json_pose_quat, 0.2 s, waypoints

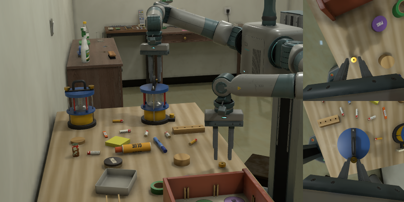R 541 -167 186, 0 0 -100, 86 -51 0, 25. L 487 453 48, 0 0 -100, 93 -37 0, 36. Base. Camera 1108 1728 688, -26 -92 -30, -96 28 -3
{"right": {"position": [0.541, -0.167, 0.186], "rotation": [0.001, -0.869, -0.495, 0.001], "gripper": 0.025}, "left": {"position": [0.487, 0.453, 0.048], "rotation": [0.001, 0.826, 0.563, -0.001], "gripper": 0.036}, "base": [0.000, 0.000, 0.000]}

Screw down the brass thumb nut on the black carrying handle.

{"right": {"position": [0.537, -0.163, 0.185], "rotation": [0.001, -0.981, -0.194, 0.001], "gripper": 0.021}, "left": {"position": [0.486, 0.453, 0.048]}}
